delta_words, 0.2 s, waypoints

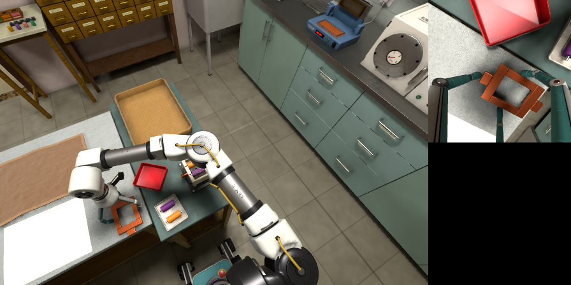R -374 879 203, 0 100 0, 49 0 -87, 108, tips 0 -55 199, 55 32 200, -54 32 199. Camera 894, 0 87 50, 100 0 0

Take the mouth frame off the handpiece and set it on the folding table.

R right 0 open 9t500493500i505503500m495503500
